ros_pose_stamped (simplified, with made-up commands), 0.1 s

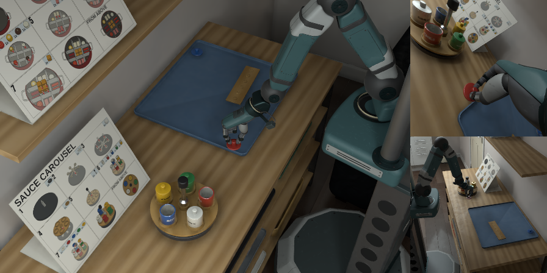R 402 268 117, 0 -1 -100, 80 60 0, 3, tips 15 33 124, 16 58 126, 6 45 63. Base. Camera -294 1330 1473, 42 -55 -73, -79 -61 0
pose: {position: {x: 0.4016, y: 0.2682, z: 0.1166}, orientation: {x: 0.448, y: 0.894, z: -0.004, w: 0.002}}
gripper: {position: 0.0034}
thumb: {thumb_x: 0.0151, thumb_y: 0.0328, thumb_z: 0.1244}
index: {index_x: 0.0163, index_y: 0.0577, index_z: 0.1257}
middle: {middle_x: 0.0064, middle_y: 0.0447, middle_z: 0.0628}
base: {forward: 0.0000, left: 0.0000, turn_left: 0.000}

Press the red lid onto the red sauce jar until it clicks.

pose: {position: {x: 0.3896, y: 0.3237, z: 0.1284}, orientation: {x: 0.401, y: 0.916, z: 0.002, w: 0.000}}
gripper: {position: 0.0000}
thumb: {thumb_x: 0.0159, thumb_y: 0.0437, thumb_z: 0.1209}
index: {index_x: 0.0180, index_y: 0.0460, index_z: 0.1216}
middle: {middle_x: 0.0063, middle_y: 0.0448, middle_z: 0.0628}
